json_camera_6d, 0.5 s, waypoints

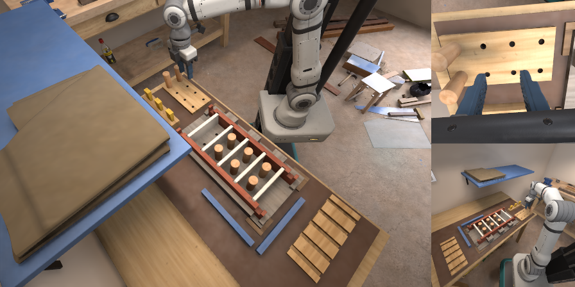R -118 -283 785, 0 49 87, 69 63 -36, 41. Base. Camera 683, -1 -49 -87
{"arm": {"position": [-0.118, -0.283, 0.785], "rotation": [0.722, -0.604, 0.338, 0.692, 0.628, -0.357], "gripper": 0.041}, "base": [0.000, 0.000, 0.000]}

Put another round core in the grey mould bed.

{"arm": {"position": [-0.168, -0.337, 0.846], "rotation": [0.722, -0.604, 0.337, 0.692, 0.631, -0.352], "gripper": 0.041}, "base": [0.000, 0.000, 0.000]}
